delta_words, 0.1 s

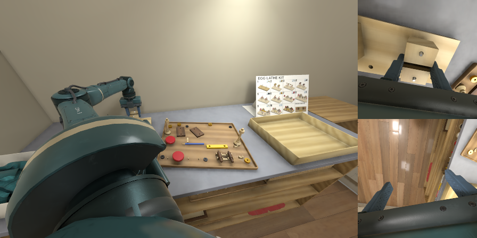R 430 160 75, 0 100 0, -54 0 84, 110. L -278 405 630, 0 100 0, 98 0 19, 52. Base. Head 57 34. Camera 494, 0 57 82, 100 0 0

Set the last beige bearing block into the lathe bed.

R right 0 L down 5 close 10 B500500500
